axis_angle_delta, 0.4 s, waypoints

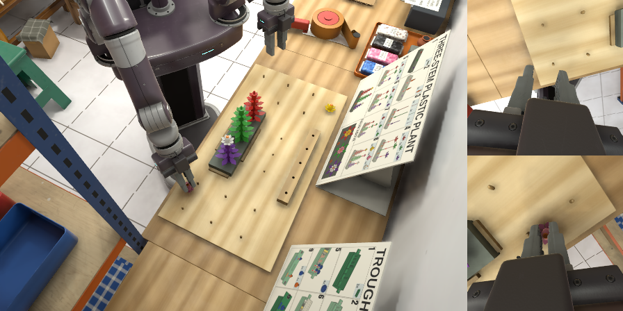R 523 -155 41, 38 7 -92, 18 -98 0, 13. L 269 242 133, 14 2 -99, 19 -98 0, 32. Camera 937 -208 873, -46 21 -87, 43 90 -1

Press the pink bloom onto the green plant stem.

right position: -3.2 8.5 11.9; gripper: 0.0
left position: 0.0 0.0 0.0
